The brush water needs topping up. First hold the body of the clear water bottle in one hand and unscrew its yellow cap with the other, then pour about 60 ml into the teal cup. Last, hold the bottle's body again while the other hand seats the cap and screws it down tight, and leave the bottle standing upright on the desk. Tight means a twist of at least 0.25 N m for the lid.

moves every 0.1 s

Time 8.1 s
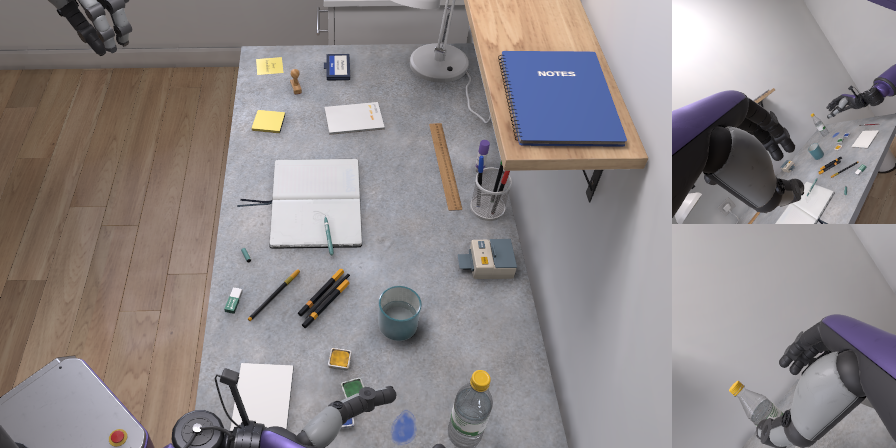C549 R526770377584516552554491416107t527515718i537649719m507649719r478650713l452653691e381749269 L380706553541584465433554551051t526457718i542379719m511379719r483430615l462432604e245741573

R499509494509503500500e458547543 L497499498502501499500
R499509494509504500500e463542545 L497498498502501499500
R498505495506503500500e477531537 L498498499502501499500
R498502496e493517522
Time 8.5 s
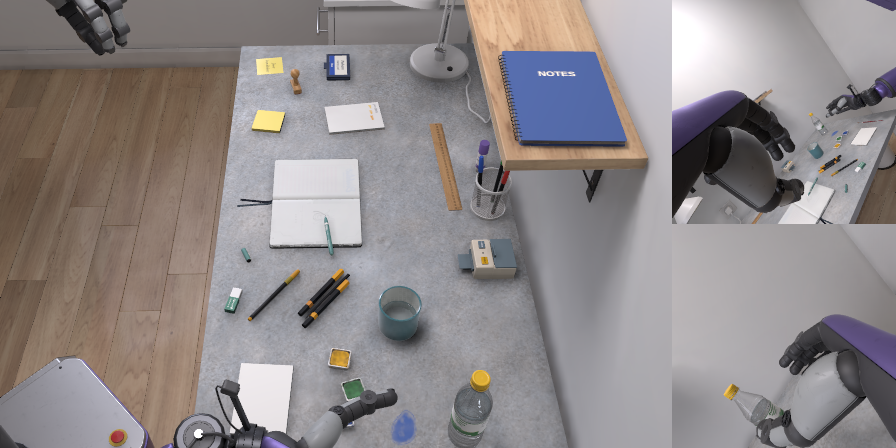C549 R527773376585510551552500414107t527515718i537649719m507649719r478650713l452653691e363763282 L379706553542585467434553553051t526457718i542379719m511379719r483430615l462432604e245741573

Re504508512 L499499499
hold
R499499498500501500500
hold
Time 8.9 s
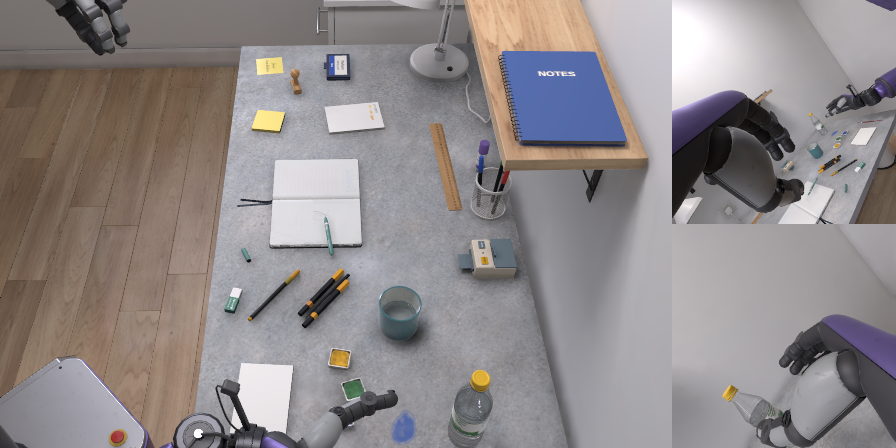C549 R526773376586510550551500414107t527515718i537649719m507649719r478650713l452653691e362764284 L379706553542585467434553553051t526457718i542379719m511379719r483430615l462432604e245741573

hold
L498498498
hold
hold
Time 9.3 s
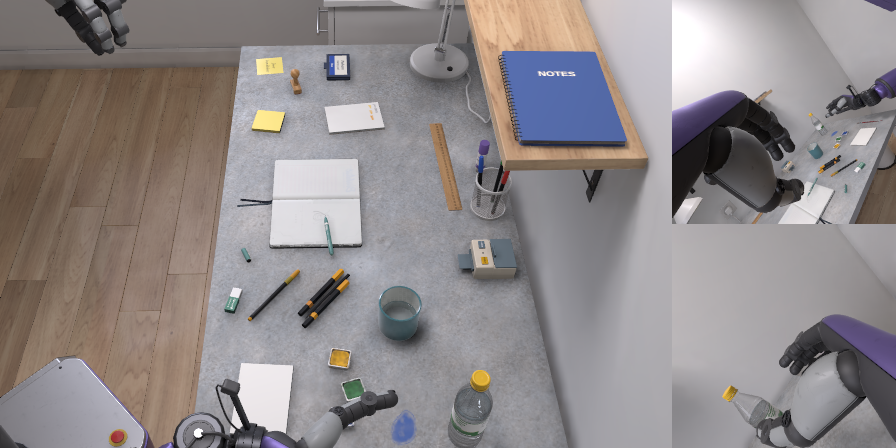C549 R526773375586510550551500414107t527515718i537649719m507649719r478650713l452653691e361764284 L379706553542585467434553553051t526457718i542379719m511379719r483430615l462432604e245741573

hold
R506502503t500505500i500495500m500495500r500495500l500495500e506512519
R513504507e504521534
R521507512t500505500i500495500m500495500r500495500l500496500e504529548
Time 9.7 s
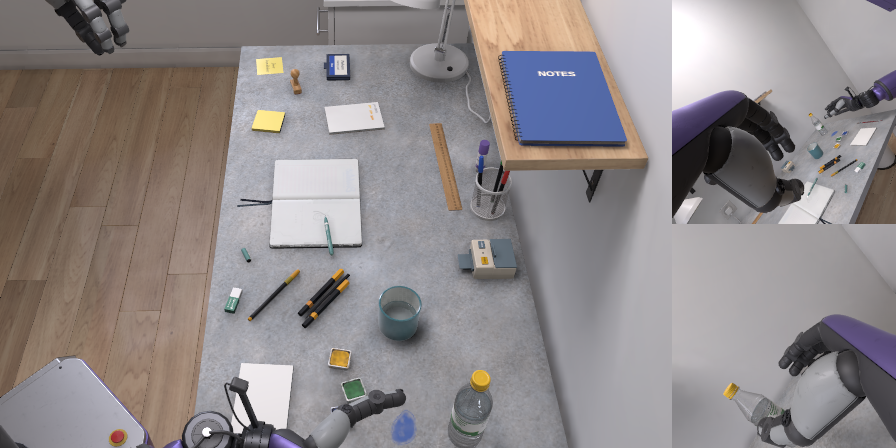C549 R530774377586510551551500414100t527518718i537645719m507645719r478646713l452649691e361767289 L379706553542585467434553553051t526457718i542379719m511379719r483430615l462432604e245741573

R526509515t500504500i500495500m500495500r500495500l500496500e506532559
R529509517t500504500i500495500m500495500r500495500l500496500e509531565
R529509518t500504500i500495500m500495500r500495500l500496500e511527567
R528509517t499504500i500495500m500495500r500495500l500496500e515521563
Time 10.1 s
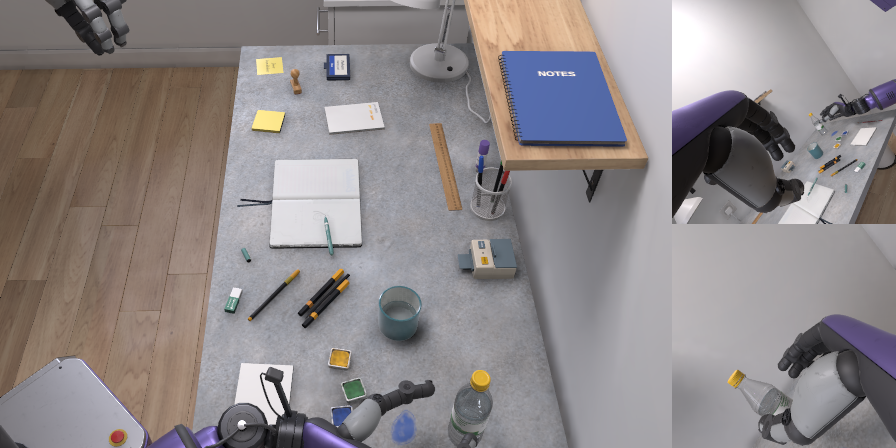C549 R542778385585509552552499414090t527523718i536639719m507639719r478641713l452644691e361779311 L379706553542585467434553553051t526457718i542379719m511379719r483430615l462432604e245741573

R526509516t499504500i500495500m500495500r500495500l500496500e519516556
R522507514t500504500i500495500m500495500r500495500l500496500e522510543
R518506510t500504500i500495500m500495500r500495500l500496500
R512503506t500504500i500495500m500495500r500495500l500496500 L499498499
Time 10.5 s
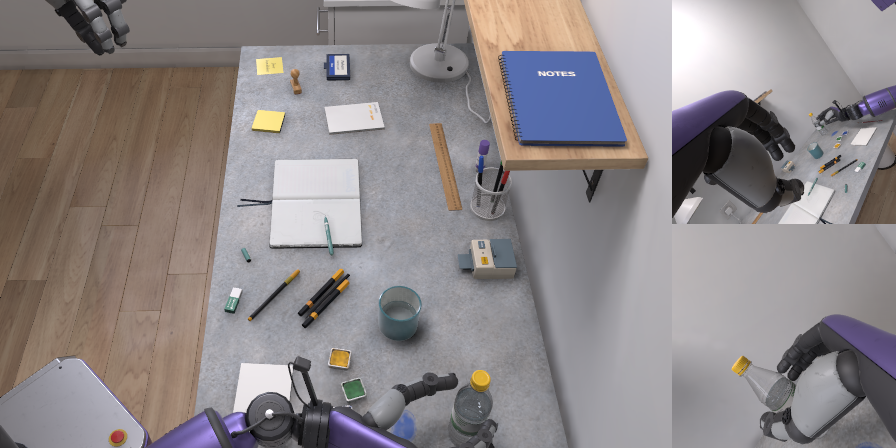C549 R553782391586509551551499414079t526528718i536633719m507633719r478634713l452639691e366783327 L379706553542585467434553553051t526457718i542379719m511379719r483430615l462432604e245741573

R507501503t500504500i500495500m500495500r500495500l500496500
R503499501t500504500i500495500m500495500r500495500l500496500
R500499500t500504500i500495500m500495500r500495500l500496500
Rt500504500i500495500m500495500r500495500l500496500
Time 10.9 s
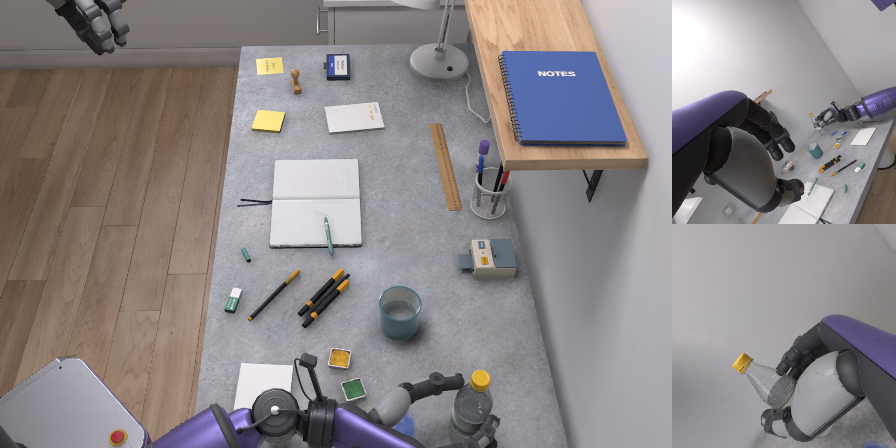C549 R555783393586510550551500414067t526533718i536626719m507626719r478627713l452633691e368783329 L379706553542585467434553553051t526457718i542379719m511379719r483430615l462432604e245741573

Rt500504500i500495500m500495500r500495500l500496500
Rt500505500i501500500m500495500r500495500l500496500
Rt500505500i500501500m500501500r500495500l500496500
Rt500505500r500495500l500495500
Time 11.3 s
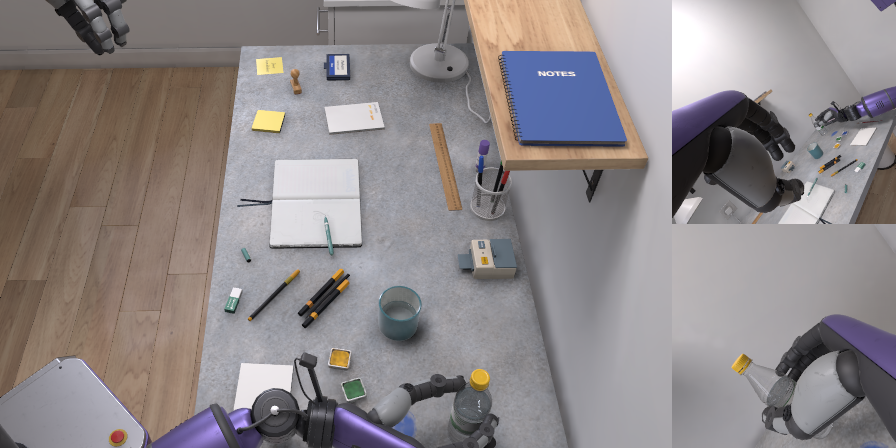C549 R555783392586510550551500414061t527537718i537625720m507624720r478622713l452628691e368783329 L379706553542585467434553553051t526457718i542379719m511379719r483430615l462432604e245741573

Rt500510498i500492499m500496499r500498500l500492500
Rt501523495i500486497m500491498r500496499
Rt502533492i500481496m500489497r500495499
Ri499483496
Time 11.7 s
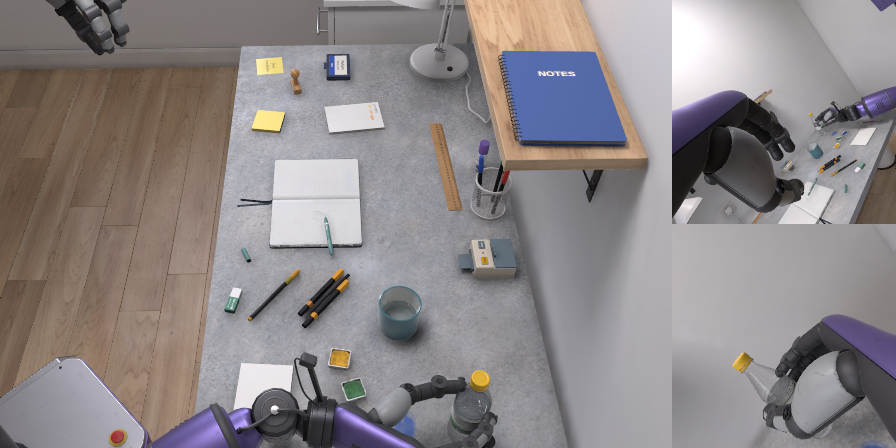C549 R555783393586510550551500414053t527542717i537621719m507621719r478620713l452621691e368783329 L379706553542585467434553553051t526457718i542379719m511379719r483430615l462432604e245741573

Rt502532492i499482496m500490497r500495499l500498500
Ri499481496r500495499l500497500
Rt501528493m500490498r500495499l500498500
Rr501495499
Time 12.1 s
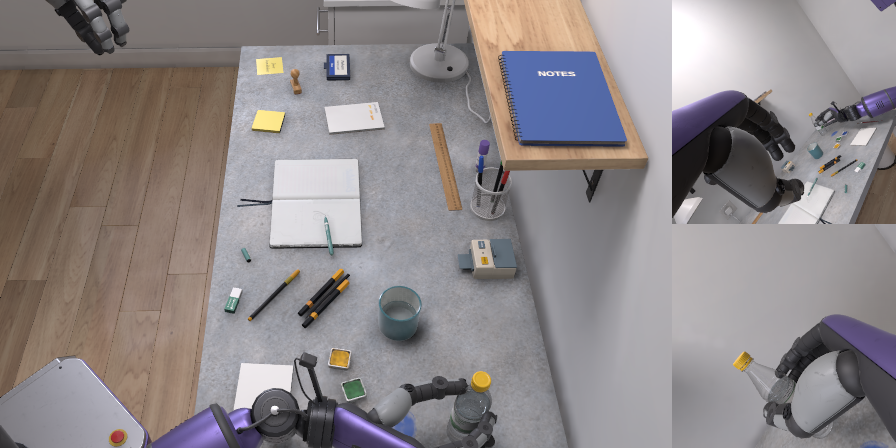C549 R555783393586510550551500414049t528544717i536620719m507619719r478618713l452619691e368783329 L379706553542585467434553553051t526457718i542379719m511379719r483430615l462432604e245741573

hold
hold
hold
hold
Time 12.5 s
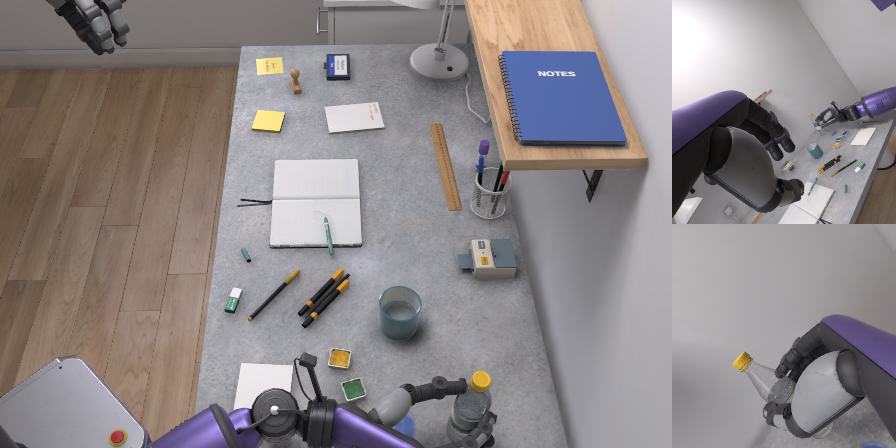C549 R555783392586510550551500414049t528544717i536619719m507619719r478617713l452619691e368783329 L379706553542585467434553553051t526457718i542379719m511379719r483430615l462432604e245741573

R499499498
hold
hold
hold
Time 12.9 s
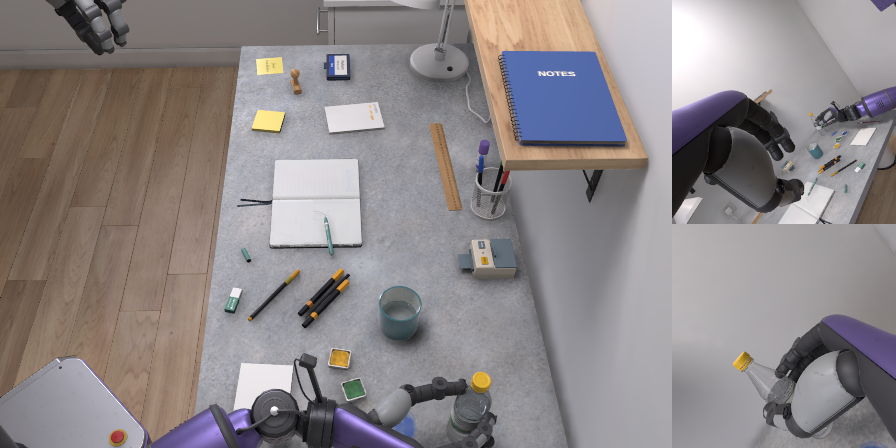C549 R555783392586510550551500414049t528544717i536619719m507619719r478617713l452619691e368783328 L379706553542585467434553553051t526457718i542379719m511379719r483430615l462432604e245741573

R496491502500499500500t500529492r500496499 L501500498501503500500
R492482506500498500500 L503500496502506500500
R484469514500496500500e505498493 L507501492503511500500
R474463522500494500500e502496487 L509502490505515499500
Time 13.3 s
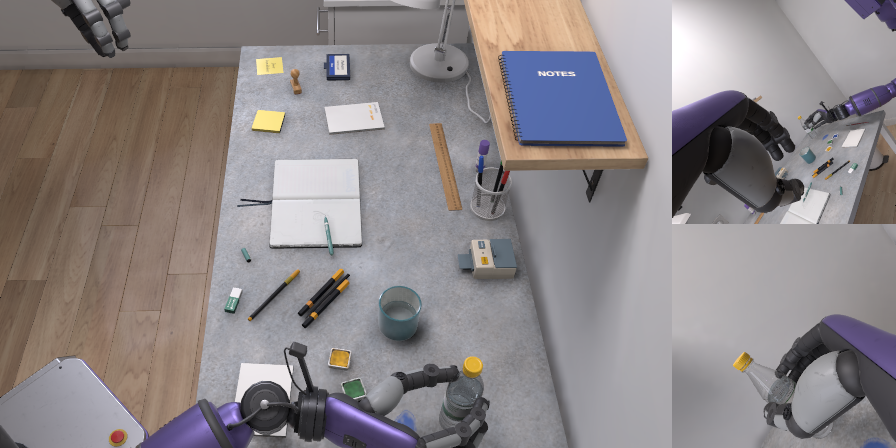C549 R551776395584511553553500415049t527544717i536619719m507619719r478617713l452619691e367783325 L380707551539585465440552561051t526457718i542379719m511379719r483430615l462432604e250739574

R464471530500491500500e495497487 L512502488506518499500
R458485535501489499500e489498488 L512502488507518499500
R456494538501487498500e486498490 L512503488507518499500
R456497539501487497500e486498492 L512502488507518499500
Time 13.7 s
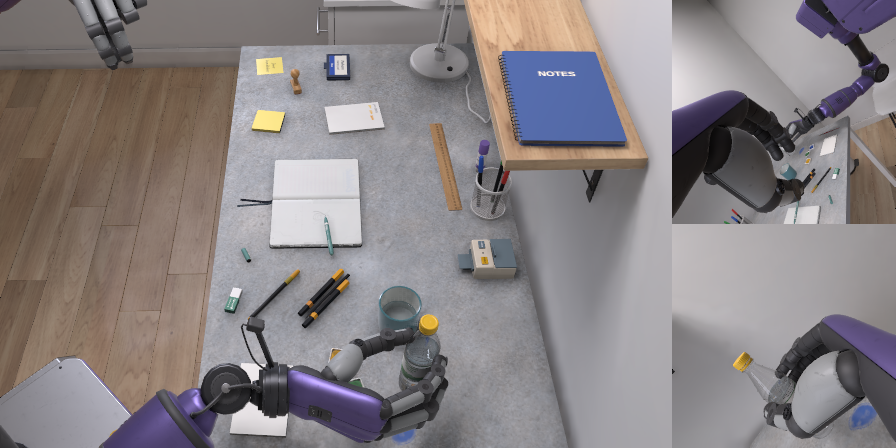C549 R533769411576513564564501423049t527544717i536619719m507619719r478617713l452619691e360781317 L386709546531588463462547579051t526457718i542379719m511379719r483430615l462432604e266731575

R455499539501487497500e489498492 L512502488507518500500e541469502
R455501539501487498500e491498492 L513502487507518500500e533462508
R455500539501486499500e493498493 L513502487507517499500e528456511
R455500540501486499500e496497493 L511502488508517498500e526453510
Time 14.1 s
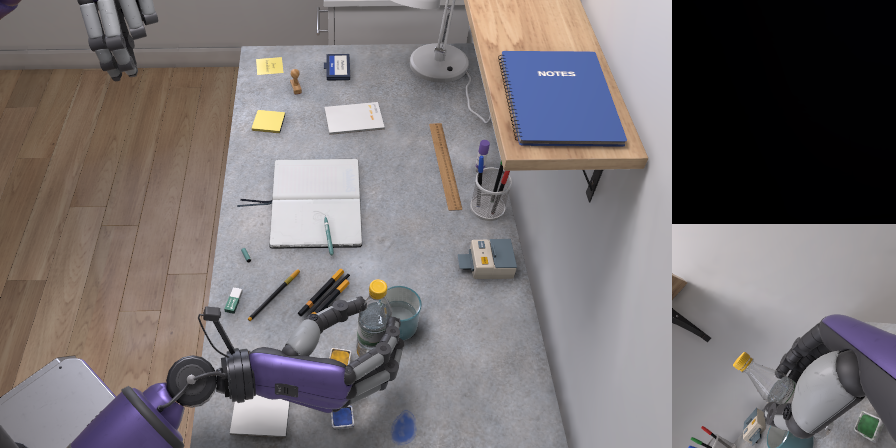C549 R511769431563511577578500437049t527544717i536619719m507619719r478617713l452619691e352779313 L392711541519591464491538592051t526457718i542379719m511379719r483430616l462432604e280716578

R454500540501486499500e500497493 L510503488507517498500e528453507
R455500540501486500500e503498494 L512503487507517498500e530453502
R455500540500486500500e506498494 L512504487507517498500e533454497
R455500540500487499500e509499495 L512503487507517498500e534454493
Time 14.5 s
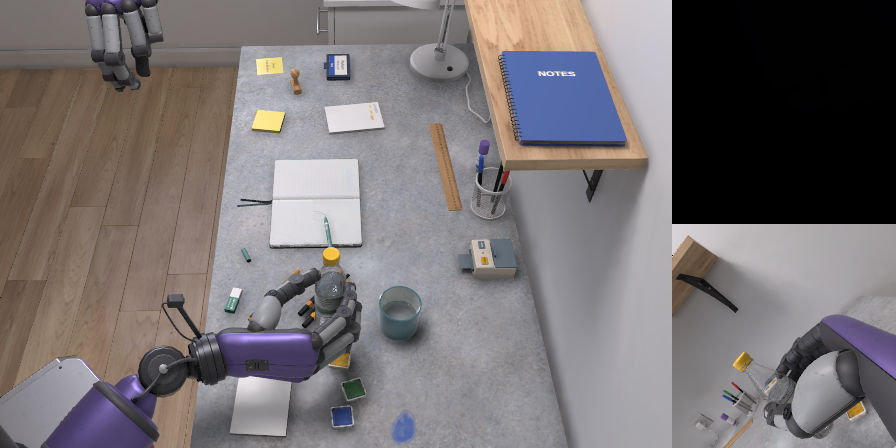C549 R491769448548511587587500451049t527544717i536619719m507619719r478617713l452619691e347778310 L397713536511594468520529594051t526457718i542379719m511379719r483430616l462432604e291697580

R454500540501487499500e512499496 L511503487507517498500e536454489
R454500540501486500500 L512504487508517498500e537455484
R455500540501486500500 L512505486508517498500e538457479
R455501540500486500500t500528493m501491497 L511506486508517498500e539459475
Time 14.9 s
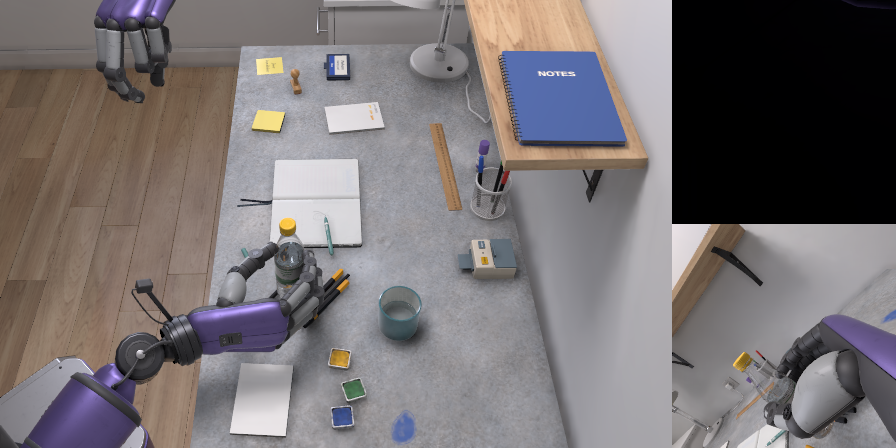C549 R471770466533510594594500467049t527544717i536619719m507619719r478617713l452619691e347777308 L402717531505597474546521586051t526457718i542379719m511379719r483430616l462432604e304678575

R455500540500486500500 L511506486507517498500e538460471
R455500540500486500500 L511506487508517498500e538463467
R455500540501486500500 L511506486508518498500e538464462
R454500540501486500500 L511508485508518498500e538462458
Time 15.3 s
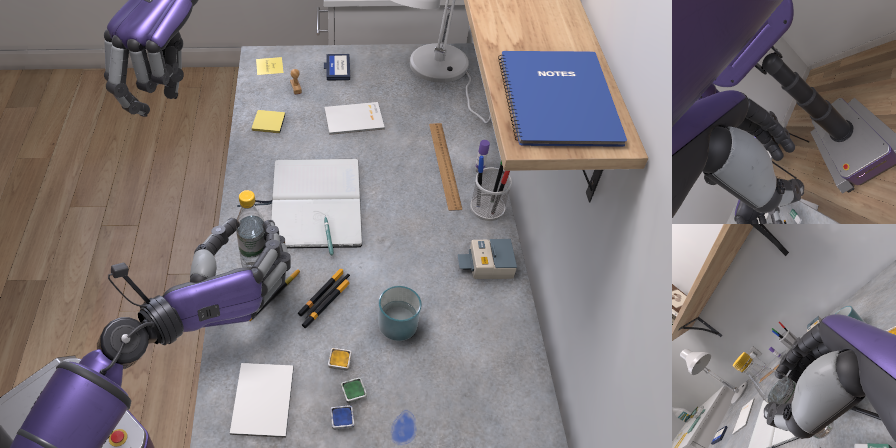C549 R453770482518510598598500482049t527544717i536619719m507619719r478617713l452619691e350778309 L406720527501598481566514574051t526457718i542379719m511379719r483430616l462432604e317662564

R454499541500486500500 L510508485508518498500e536462456
R455500541499486500500 L510509485509518497500e534467453
R455500541500486500500 L510509485509518497500e534474450
R455500539500486500500 L510510486508518498500e531484448
